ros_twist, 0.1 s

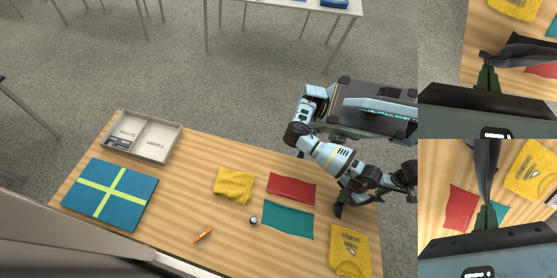R 556 -56 188, 9 2 -100, 79 61 8, 2. L 473 111 185, 8 0 -100, 5 -100 0, 2. Base. Camera 1008 -519 1136, -51 -19 -84, -32 95 -2

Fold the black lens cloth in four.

right_twist: {linear: {x: -0.010, y: -0.003, z: 0.082}, angular: {x: 0.03, y: -0.05, z: -0.66}}
right_gripper: {position: 0.001}
left_twist: {linear: {x: 0.070, y: 0.039, z: 0.081}, angular: {x: -0.02, y: -0.07, z: -0.08}}
left_gripper: {position: 0.001}
cmd_vel: {linear: {x: 0.000, y: 0.000}, angular: {z: 0.00}}
